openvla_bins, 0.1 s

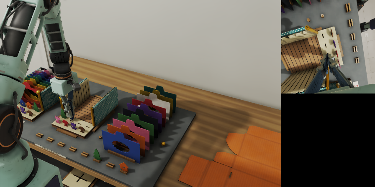R -299 81 1207, 0 82 57, -47 50 -73, 2. Base. Camera 1620, 0 -83 -56

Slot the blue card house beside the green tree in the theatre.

128 129 129 128 128 128 0 128 128 128
